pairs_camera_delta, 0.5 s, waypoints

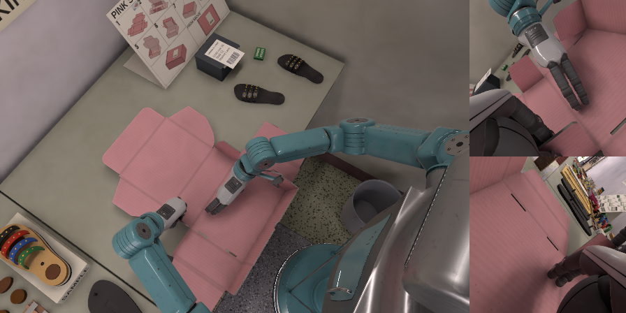R -28 123 1039, -18 25 95, -68 67 -31, 96, tips 14 -15 122, 21 105 124, 3 106 126. L -160 170 957, -6 34 94, -53 78 -32, 0, tips 15 -40 124, 21 -52 126, 3 -53 124. Base. Camera 1818, -1 -39 -92

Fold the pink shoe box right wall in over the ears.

R: position x=+4 y=+6 z=+19 rotation rx=+0.5 ry=+2.0 rz=+0.4 grip=-5 thumb thumb_x=+15 thumb_y=+25 thumb_z=+5 index index_x=+0 index_y=-15 index_z=+3 middle middle_x=+1 middle_y=-1 middle_z=+0 | L: position x=+43 y=+23 z=-13 rotation rx=+8.4 ry=-13.2 rz=+5.2 thumb thumb_x=+5 thumb_y=-30 thumb_z=-16 index index_x=-2 index_y=+22 index_z=-11 middle middle_x=+1 middle_y=+9 middle_z=-4 | base forward=+0 left=+0 turn_left=+0.0
